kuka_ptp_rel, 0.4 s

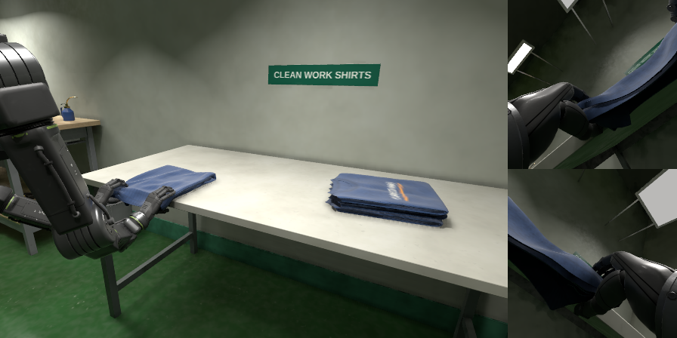R joints 9 11 -50 64 -117 -68 135, 520 -97 1, 96 -10 -26, 25 -2 97, 60, tips 13 3 105, 18 75 105, 3 76 105, -11 75 102, -23 76 91. L joints 10 16 -51 61 -122 -69 146, 517 123 -7, 98 0 -21, -21 0 -98, 28, tips 14 -25 103, 17 -63 105, 4 -68 105, -10 -68 102, -23 -69 92. Torso joints 752. Base. Camera -163 -782 408, 85 43 -30, 45 -89 1

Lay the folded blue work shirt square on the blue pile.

R: PTP_REL {A1 -0.34, A2 0.26, A3 0.05, A4 0.86, A5 0.10, A6 0.15, A7 -0.45}
R: GRIP(18.3)
R: SET_thumb({thumb_x 1.2, thumb_y 26.5, thumb_z -4.6})
R: SET_index({index_x -0.1, index_y -19.1, index_z -1.9})
R: SET_middle({middle_x 0.1, middle_y -13.2, middle_z -1.0})
R: SET_ring({ring_x 0.0, ring_y -8.9, ring_z 0.0})
R: SET_little({little_x 0.0, little_y -8.6, little_z 0.4})
L: PTP_REL {A1 -0.49, A2 0.57, A3 0.19, A4 1.66, A5 0.27, A6 0.51, A7 -0.81}
L: GRIP(44.7)
L: SET_thumb({thumb_x -1.6, thumb_y 12.6, thumb_z 1.2})
L: SET_index({index_x 0.1, index_y -7.1, index_z 0.4})
L: SET_middle({middle_x -1.0, middle_y -1.4, middle_z -0.2})
L: SET_ring({ring_x 0.0, ring_y -3.2, ring_z 0.1})
L: SET_little({little_x 1.3, little_y -1.5, little_z -0.2})
